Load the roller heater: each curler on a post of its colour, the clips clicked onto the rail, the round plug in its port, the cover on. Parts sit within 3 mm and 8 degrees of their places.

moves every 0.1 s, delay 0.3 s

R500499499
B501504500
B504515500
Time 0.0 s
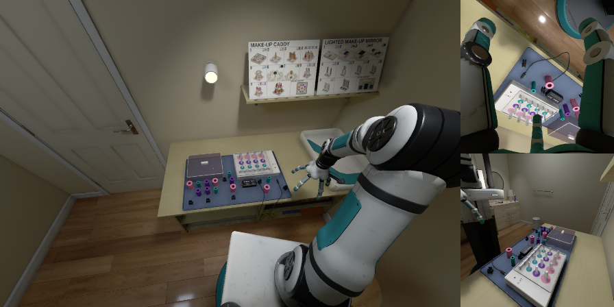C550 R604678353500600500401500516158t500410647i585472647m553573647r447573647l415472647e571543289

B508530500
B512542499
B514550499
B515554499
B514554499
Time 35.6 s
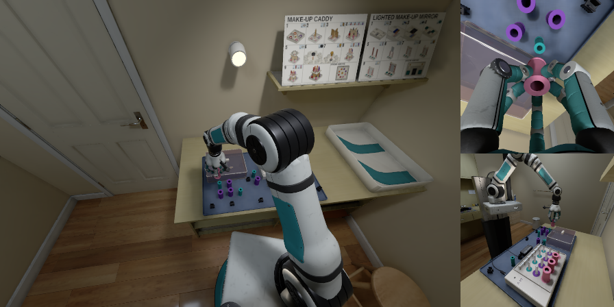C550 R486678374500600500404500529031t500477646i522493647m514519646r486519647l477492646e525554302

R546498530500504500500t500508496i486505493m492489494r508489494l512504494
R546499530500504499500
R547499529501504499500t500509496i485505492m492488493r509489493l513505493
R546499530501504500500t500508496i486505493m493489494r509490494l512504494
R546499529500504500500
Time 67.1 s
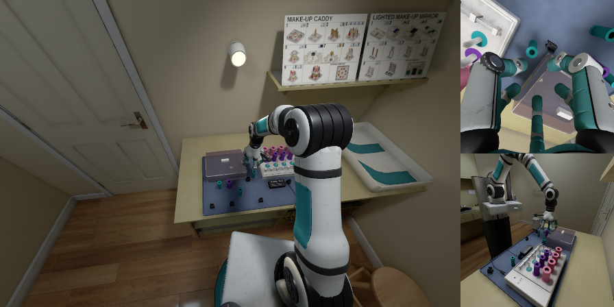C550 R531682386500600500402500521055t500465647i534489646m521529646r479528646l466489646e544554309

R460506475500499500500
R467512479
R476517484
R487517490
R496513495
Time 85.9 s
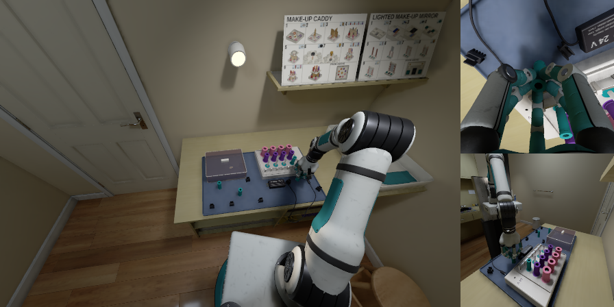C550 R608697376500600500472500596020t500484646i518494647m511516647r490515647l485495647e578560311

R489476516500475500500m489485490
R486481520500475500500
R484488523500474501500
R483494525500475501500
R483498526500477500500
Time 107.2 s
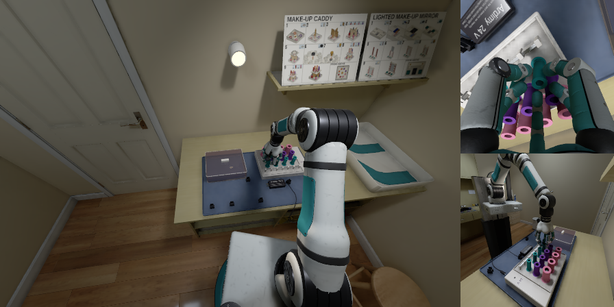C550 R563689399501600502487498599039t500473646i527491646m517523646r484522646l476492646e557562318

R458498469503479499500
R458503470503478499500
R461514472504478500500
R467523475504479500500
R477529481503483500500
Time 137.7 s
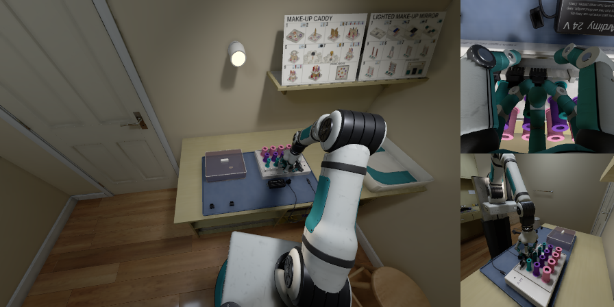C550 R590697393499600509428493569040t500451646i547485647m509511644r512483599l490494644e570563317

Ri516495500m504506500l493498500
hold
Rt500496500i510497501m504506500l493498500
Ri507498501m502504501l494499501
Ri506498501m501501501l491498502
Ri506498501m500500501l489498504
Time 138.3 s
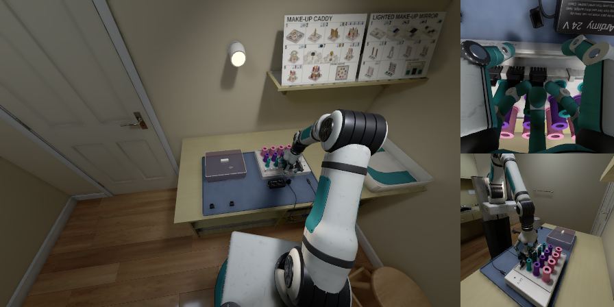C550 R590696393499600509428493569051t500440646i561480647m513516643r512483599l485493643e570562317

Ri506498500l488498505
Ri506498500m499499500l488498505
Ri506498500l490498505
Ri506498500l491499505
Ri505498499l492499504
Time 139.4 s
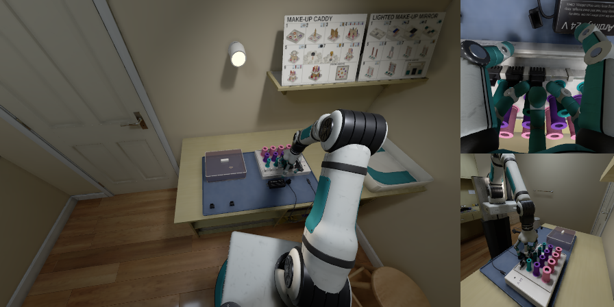C550 R590696393499600509428493569053t500439647i581474647m513517644r512483599l482493644e570562317

R502495487502516499500l497496501
R501497485503520499500i501500500l504495497
R502498483502523499500l510492496
R501497485503525499500m499500501
R501499485503525498500m499500502
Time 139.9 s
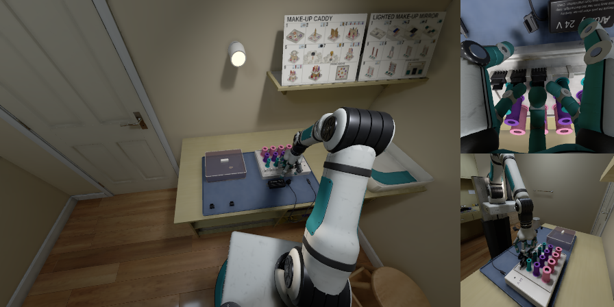C550 R590693390503599512442492581053t500439647i585472647m513517644r512483599l473496647e569559313

R501500485503525498500
R501501486503526498500m499499501
R501502486503526499500
R501504486503525499500
R501506487503524498500
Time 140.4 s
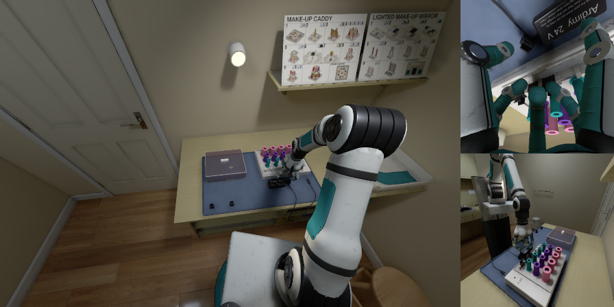C550 R591693382511598514484488598053t500439647i586472647m513517646r512483599l482488643e567554309

R501509490503523498500
R501511492503521499500
R501510494502517499500
R501508496502513499500
R500506498501509500500
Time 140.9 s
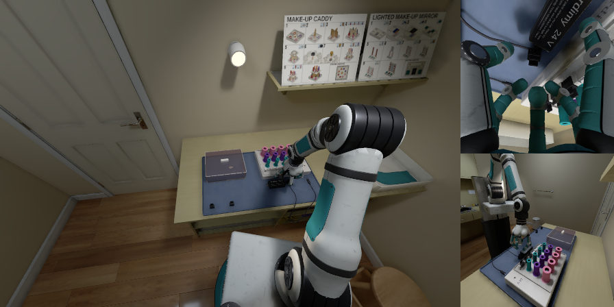C550 R592696376521597512530482594052t500439647i586472647m512516646r512483599l482488643e565554309

R500504498500505500500
hold
R501500499501501500500
hold
R501499499500500500500
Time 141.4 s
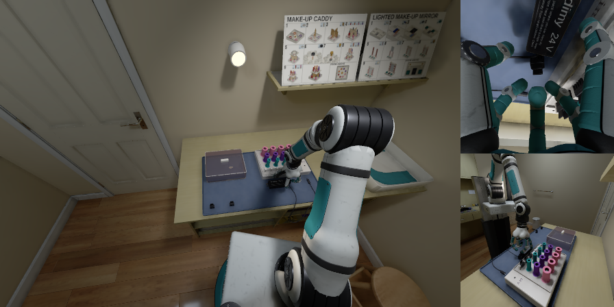C550 R592701374524597510549479584052t500439647i586472647m512516646r512483599l482488643e565556311

hold
Ri500500499l503504502
Ri499500499l503506501
Rl501506502
Ri497501500l499504501
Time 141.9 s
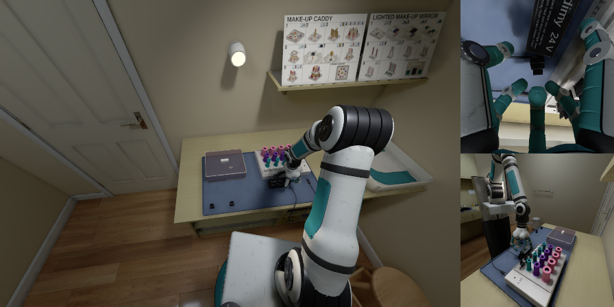C550 R592701374524596510550479584052t500439647i586472647m512516646r512483599l482488643e565556312

Ri495502501
Ri495502501l499501501
Ri495502501
Ri495502500
Ri495501500
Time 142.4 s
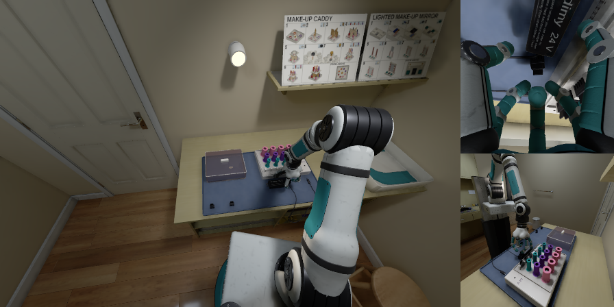C550 R592701374524596510550479584052t500439647i582473646m512516646r512483599l483494646e565556312

Ri495501500
Ri496501500
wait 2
R501501499500501507500
R502503499500503513500
R504506499500503516500
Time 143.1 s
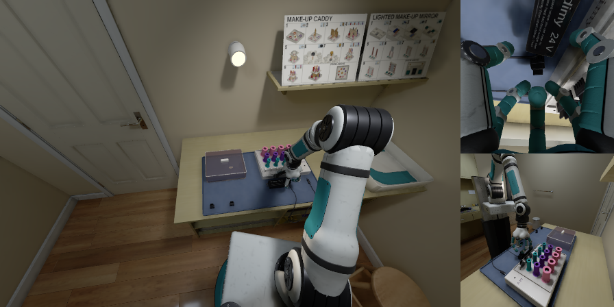C550 R592701374524596510550479584052t500439647i572476647m512516646r512483599l482494647e565556312

R504508500500503515500
R502510500501502510500
R500511500
R500510499
R500507499
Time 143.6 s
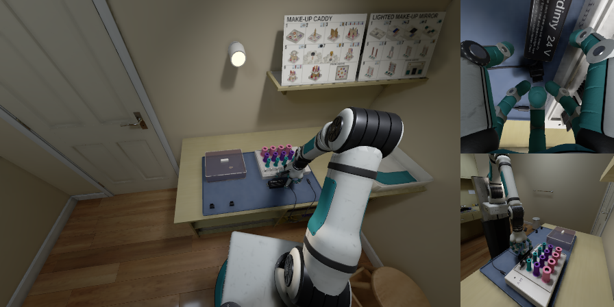C550 R592704374502600509558491581052t500439647i572476647m512516646r512483599l482494647e571558312

R500503499
hold
hold
Rm496494500l507502500
Rm491488492l515505492
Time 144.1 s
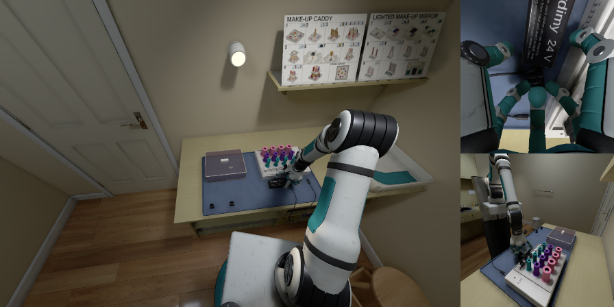C550 R592709374501600510558492581052t500439647i572476647m512516646r512483599l482494647e573561315

Rm491488492
Rm491488491l514505491
Rm489490491l514506491
Rm488491491l513508491
hold
hold
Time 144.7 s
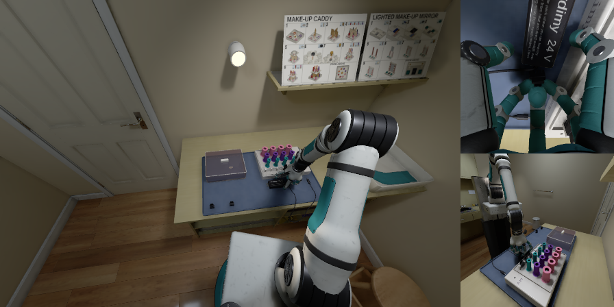C550 R592709374501600510558492581048t500439647i572476647m510510644r512483599l489494645e573561315

hold
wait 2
R501497498500498500500
R500493499500496500500
R500487499500492500500
R500483499500489499500
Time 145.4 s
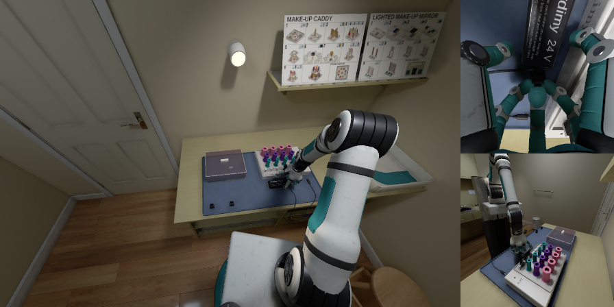C550 R592708374501600510557492582047t500439647i572476647m509510644r512483599l489495645e573561315

R500479500500484499500
R499476501499480499500
R499474503500478499500
R498475504500476499500
R496476505500475499500
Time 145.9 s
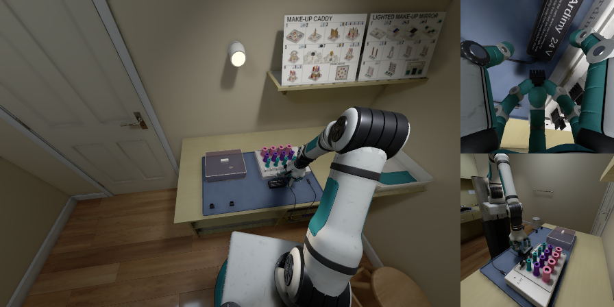C550 R592700374500600509538491592047t500439647i572476647m509510644r512483599l489494645e572557311

R495477507500474498500
R493479510500473498500
R490483514499474499500
R489490517499475499500
R488496519500475499500
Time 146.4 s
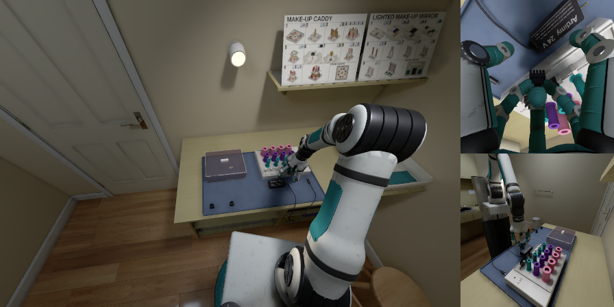C550 R590687378499600509491491599047t500439647i572476647m509510644r512483599l489494645e569552305

R487501520500477499500
R488505519500479499500
R490509514501483499500
R494510509501487500500
R497509504500491500500
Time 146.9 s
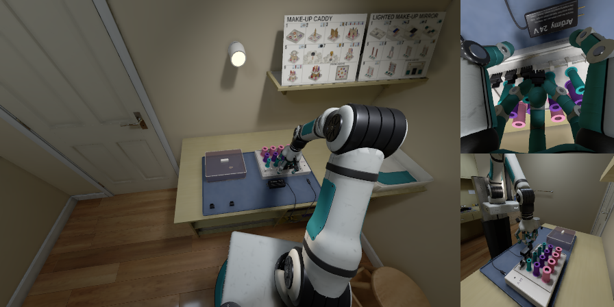C550 R583684388497600507447493584047t500439647i572476647m509510644r512483599l489494645e567554308

R499507501500495500500
R500503499501498500500
hold
hold
hold
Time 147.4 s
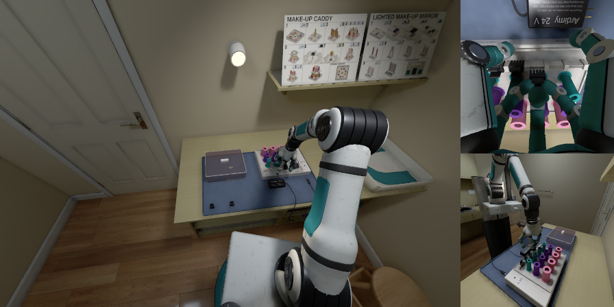C550 R580689392497600506432493573047t500439647i572476647m509510644r512483599l489494645e566558314

R501502500496498500500
R502505500493497500500
R501506500
R501505499
R501505498
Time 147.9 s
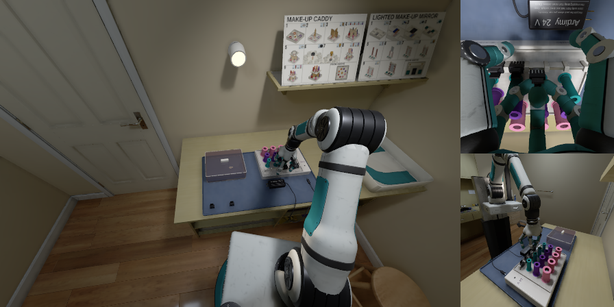C550 R580690392497600503430496572047t500439647i572476647m509510644r512483599l489494645e566559315

R501506498
R500508499
R500509499
R501509499
R501510499
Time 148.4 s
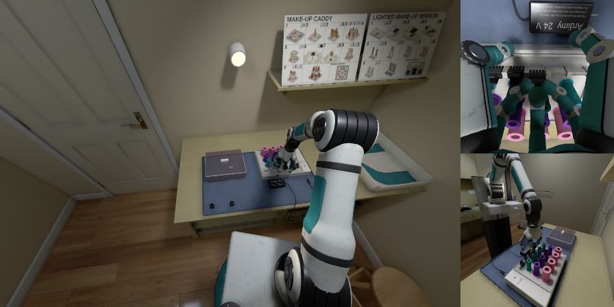C550 R581694392497600500430497571047t500439647i572476647m509510644r512483599l489494645e567562317

R501510499
R500512498
R500513498
R501511497
R501508497498500502500
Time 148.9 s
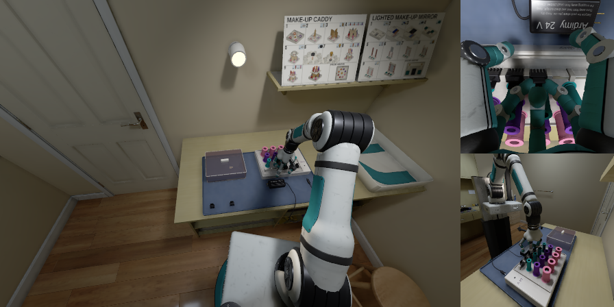C550 R581697393498600502430497571048t500439647i572476647m511510644r512483599l492494644e567564320

R501504497
R500500497
R501498498
R501498498l512508491
hold
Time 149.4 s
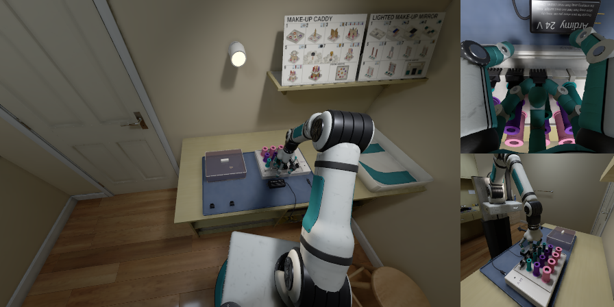C550 R581697392498600501430498571048t500439647i572476647m511510644r512483599l491494644e567564319

hold
Rm488491492
hold
R500500499
hold
hold
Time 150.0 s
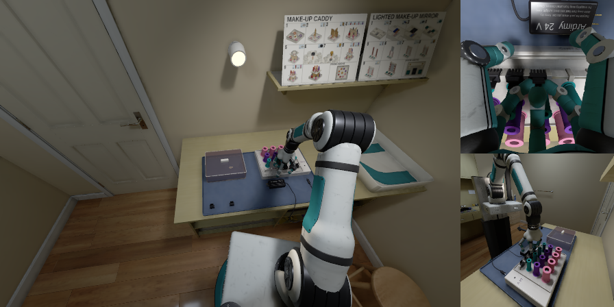C550 R581696392497600500430498571048t500439647i572476647m510510644r512483599l490494644e567564319

R501501499m504506500l493498500
hold
Rm504506500
Rm504506499l493497500
R501500499m502502500l493498500
Rm500499500l492498500
Rl489497503
